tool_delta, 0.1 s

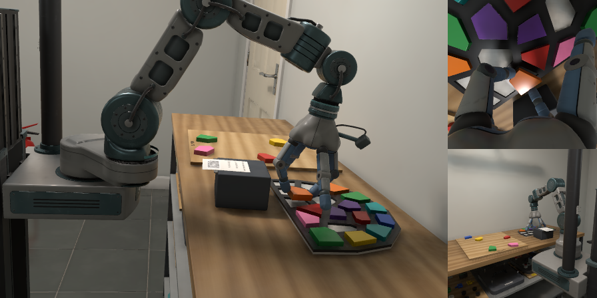R 193 314 901, -15 99 -3, -97 -15 -21, 44, tips 0 -31 157, 119 0 143, 0 32 157, -118 0 144. Base. Camera 359, 2 26 97, 100 -9 0

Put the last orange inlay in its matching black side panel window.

R500499506500500500485t500503499i500500500m500495498r500500499 B500500500
